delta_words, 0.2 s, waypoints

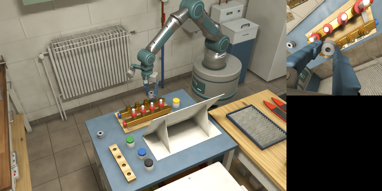R -14 947 1208, 2 100 3, -91 1 41, 35. Base. Camera 1973, -3 63 78, 100 5 0

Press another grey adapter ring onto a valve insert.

R left 29 down 24 away 27 tipnear 1 cw 7 tipleft 1 close 10 B500500500
